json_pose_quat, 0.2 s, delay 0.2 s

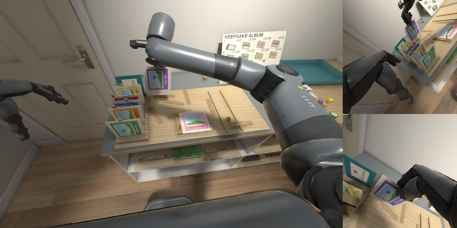R 659 -20 238, 2 5 -100, 100 -6 1, 0, tips 16 39 123, 24 55 125, 6 55 124, -14 42 56. L 372 294 307, 0 1 -100, -94 34 0, 96, tips 17 13 122, 29 -106 123, 6 -107 125, -18 -107 121. Base. Head -8 52. Camera 125 -11 574, 61 -9 -79, -14 -99 0
{"right": {"position": [0.659, -0.020, 0.238], "rotation": [0.013, -0.729, -0.684, -0.024], "gripper": 0.000, "thumb": [0.016, 0.039, 0.123], "index": [0.024, 0.055, 0.125], "middle": [0.006, 0.055, 0.124], "ring": [-0.014, 0.042, 0.056]}, "left": {"position": [0.372, 0.294, 0.307], "rotation": [0.002, -0.573, 0.820, 0.002], "gripper": 0.096, "thumb": [0.017, 0.013, 0.122], "index": [0.029, -0.106, 0.123], "middle": [0.006, -0.107, 0.125], "ring": [-0.018, -0.107, 0.121]}, "base": [0.000, 0.000, 0.000], "head": [-0.139, 0.906]}

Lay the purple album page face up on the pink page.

{"right": {"position": [0.652, -0.063, 0.249], "rotation": [0.115, -0.788, -0.605, -0.017], "thumb": [0.020, 0.066, 0.111], "index": [0.023, 0.041, 0.119], "middle": [0.006, 0.043, 0.118], "ring": [-0.013, 0.042, 0.056]}}
